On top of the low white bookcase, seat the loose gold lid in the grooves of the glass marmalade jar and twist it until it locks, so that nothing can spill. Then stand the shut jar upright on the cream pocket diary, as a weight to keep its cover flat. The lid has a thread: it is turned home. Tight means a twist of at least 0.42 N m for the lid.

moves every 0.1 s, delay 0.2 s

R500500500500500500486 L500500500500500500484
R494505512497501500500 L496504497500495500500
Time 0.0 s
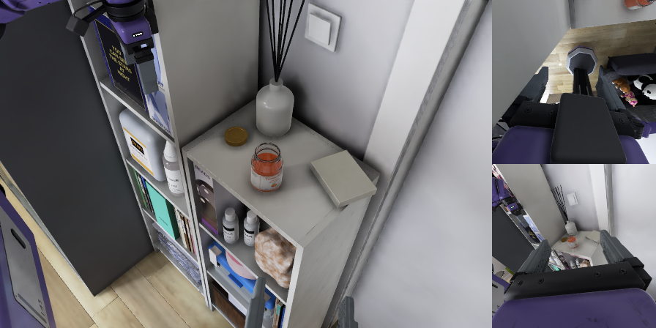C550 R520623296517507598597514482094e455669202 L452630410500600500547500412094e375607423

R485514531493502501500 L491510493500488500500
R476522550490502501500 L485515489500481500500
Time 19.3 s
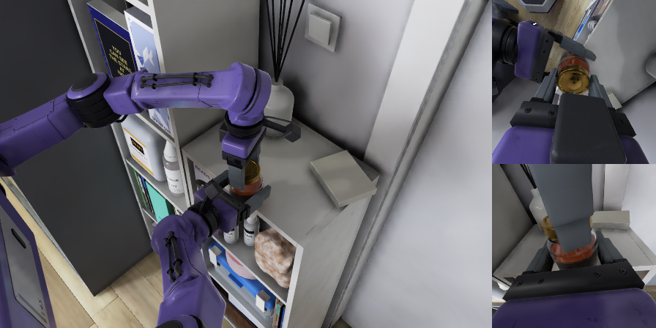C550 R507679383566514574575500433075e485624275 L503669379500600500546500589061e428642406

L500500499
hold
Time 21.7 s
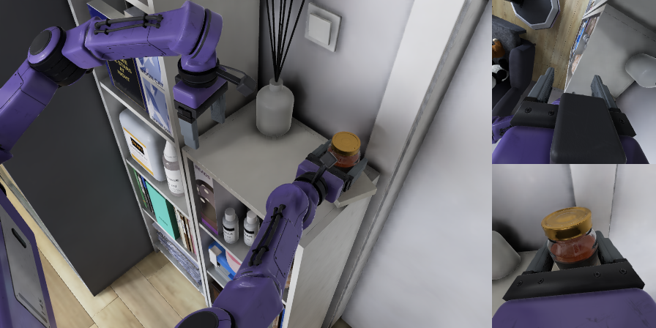C550 R560676399564514576576500435075e491643284 L483648388500600500556500583073e411625418

hold
hold
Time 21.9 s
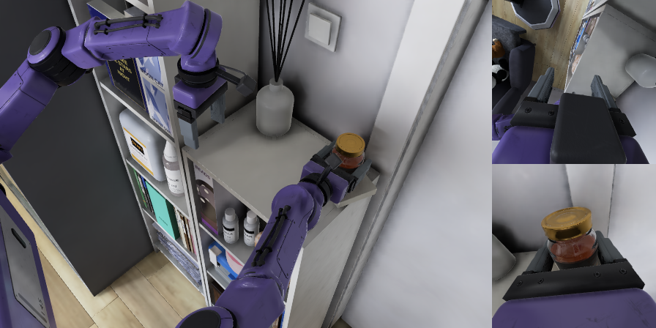C550 R562678399564514575576500435075e491645285 L483648388500600500556500583073e411625418

R499500500500501500500
hold
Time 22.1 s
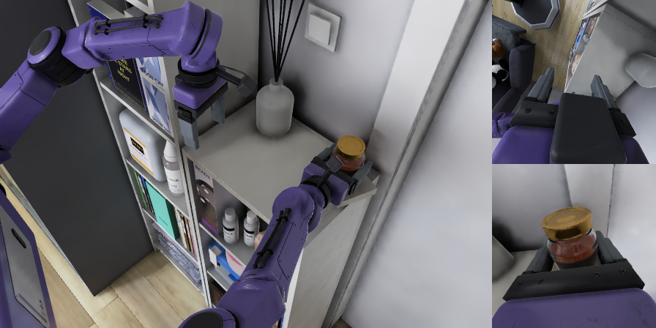C550 R563679399564514575576500435075e491646285 L483648388500600500556500583073e411625418

hold
hold
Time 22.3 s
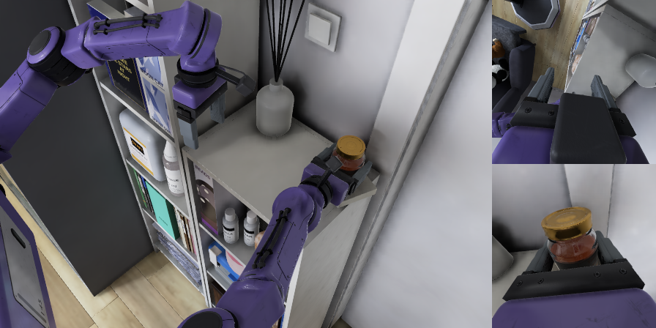C550 R563679399564514575576500435075e491646286 L483648388500600500556500583073e411625418

R499501500500500500519
hold
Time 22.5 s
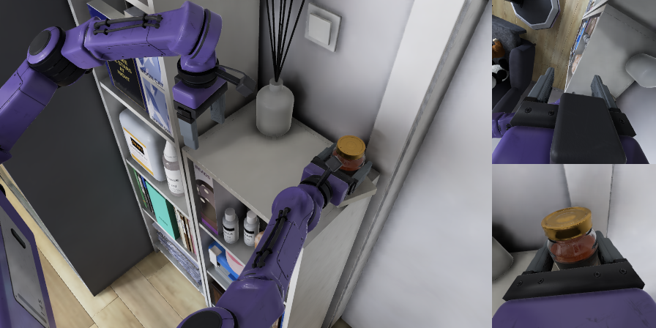C550 R563679399565514575576500435075e491646286 L483648388500600500556500583073e411625418

hold
hold
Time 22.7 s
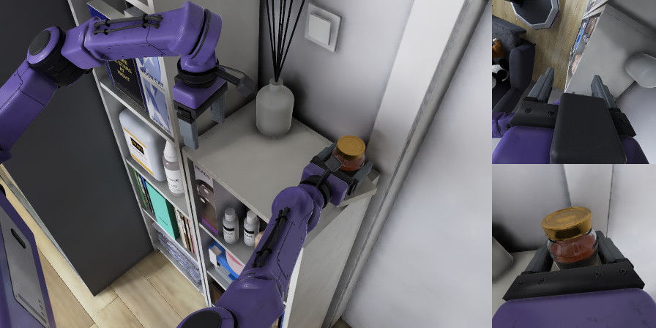C550 R562679399565514575576500435093e491646286 L483648388500600500556500583073e412625418

R499500498e499496499
R493498491
R486495484
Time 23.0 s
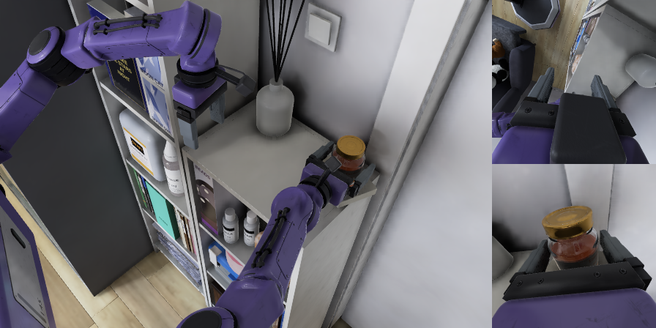C550 R562679399565514575576500435094e491646286 L483648388500600500556500583073e411625418

R480493476
R477491472
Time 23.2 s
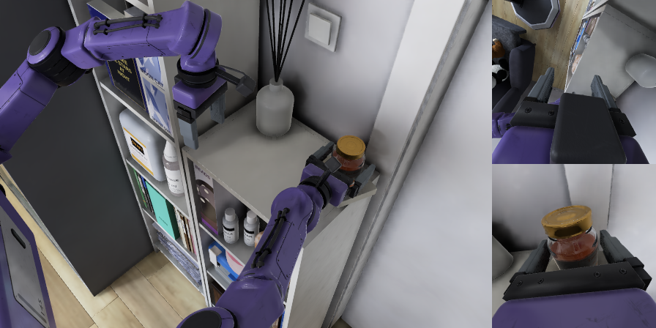C550 R562679398565514575576500435094e491646285 L483648388500600500556500583073e411625418

R474488468
R472486466
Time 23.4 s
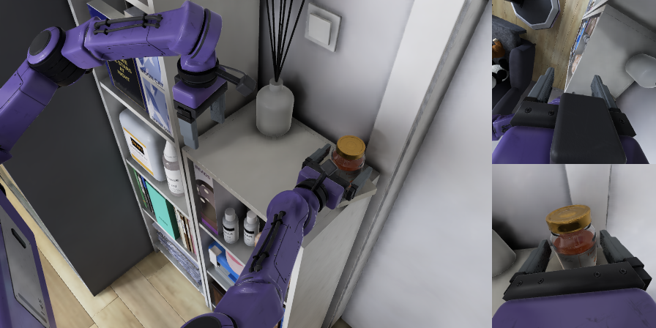C550 R559678395565514575576500435094e491643281 L483648388500600500556500583073e411625418

R469482463
R468480463
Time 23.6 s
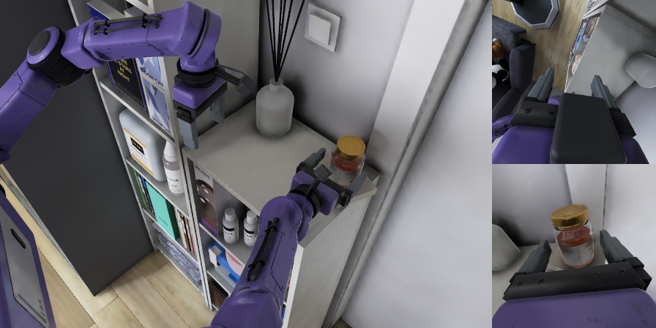C550 R555677391565514575576500435094e492640276 L483648388500600500556500583073e411625418

R476484471
R485490482
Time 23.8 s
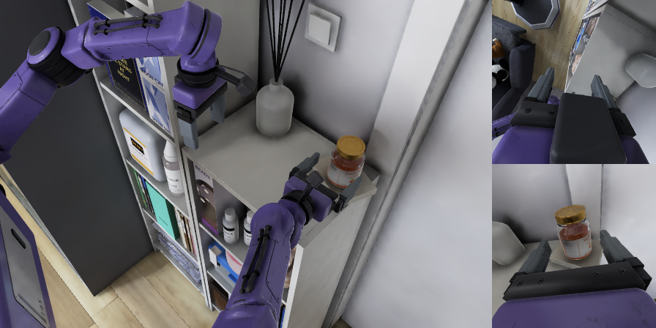C550 R551674385565514575576500435094e491636270 L483648388500600500556500583073e411625418

hold
hold
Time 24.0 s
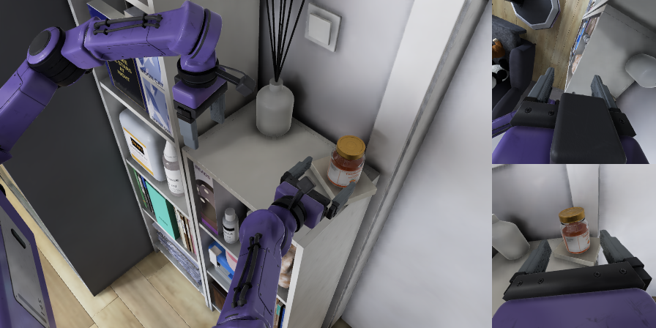C550 R546671380565514575576500434094e490633264 L483648388500600500556500583073e411625418

hold
hold
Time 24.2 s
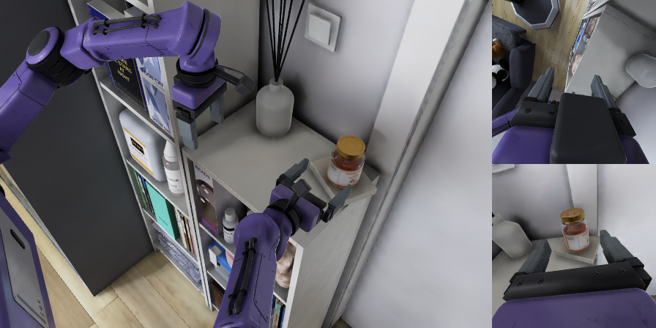C550 R544670378565514575576500435094e489632262 L483648388500600500556500583073e411625418

hold
hold
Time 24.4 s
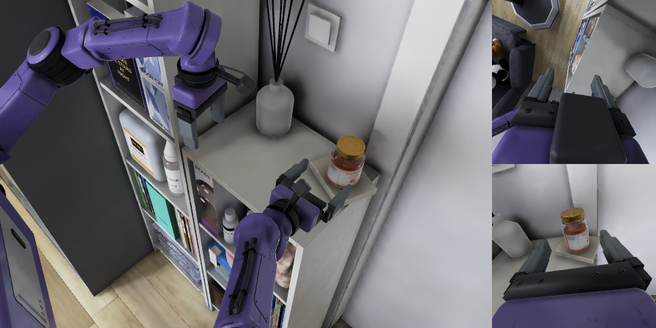C550 R545670378565514575576500435094e489632261 L483648388500600500556500583073e411625418

R500500500
hold
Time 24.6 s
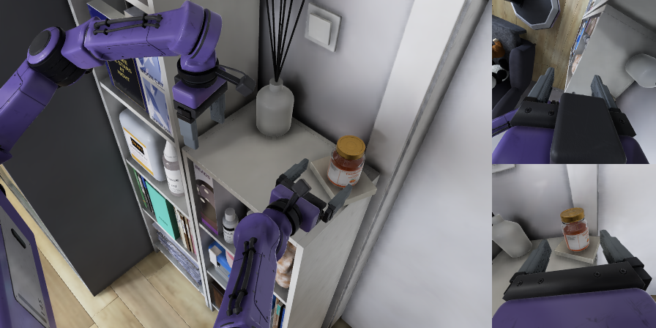C550 R544670378565514575576500435094e489632261 L483648388500600500556500583073e411625418

hold
hold
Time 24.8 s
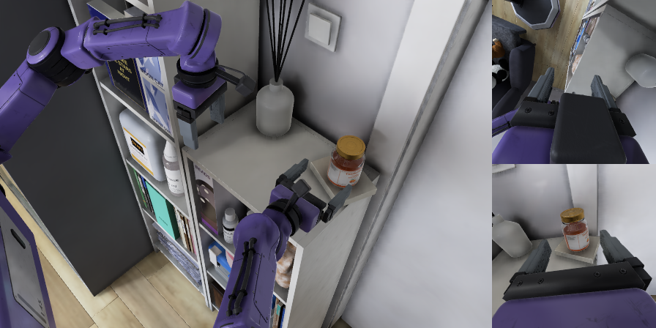C550 R544670378565514575576500435094e489632261 L483648388500600500556500583073e411625418

hold
hold
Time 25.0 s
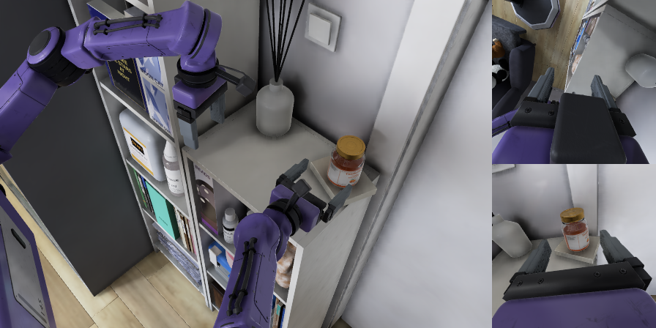C550 R545670378565514575576500435094e489632261 L483648388500600500556500583073e411625418

hold
hold
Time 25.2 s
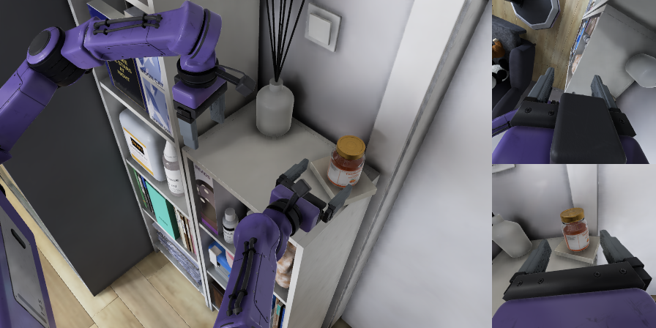C550 R544670378565514575576500435094e489632261 L483648388500600500556500583073e411625418

hold
hold
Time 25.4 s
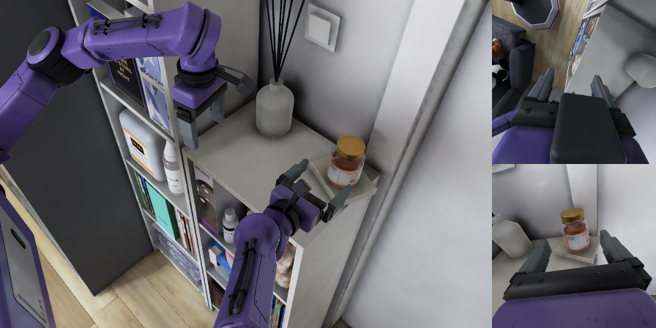C550 R544670378565514575576500435094e489632261 L483648388500600500556500583073e411625418

hold
hold
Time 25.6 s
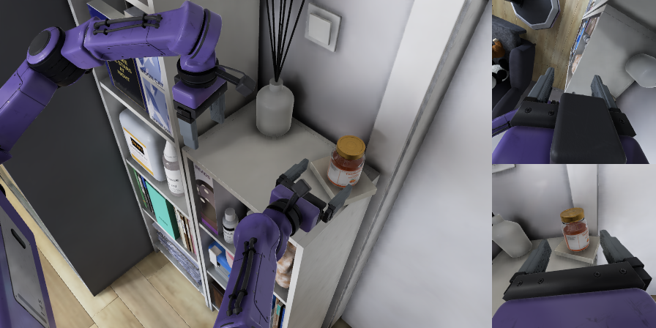C550 R544670378565514575576500435094e489632261 L483648388500600500556500583073e411625418

done
